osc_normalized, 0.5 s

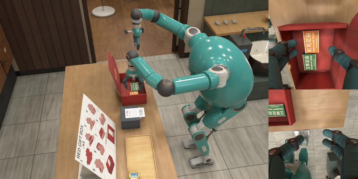R 480 -241 232, -1 -2 -100, -1 -100 2, 39, tips 0 -29 145, 12 28 147, -12 27 147. L 553 57 114, 2 1 -100, 99 -12 2, 66, tips 0 42 146, 12 -41 146, -12 -41 147. Base. Camera 680 1357 1218, -8 -75 -65, -99 13 -4

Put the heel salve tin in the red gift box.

[0.000, 0.000, 0.000, 0.000, 0.000, 0.000, 0.38, 0.000, 0.000, 0.000, 0.000, 0.000, 0.000, 0.000, 0.000, 0.000, 0.083, 0.795, 0.087, 0.080, -0.095, -0.521, -0.06, 0.000, 0.006, 0.000, 0.000, 0.000, 0.000, 0.000, 0.000, 0.000, 0.000, 0.000, 0.000]
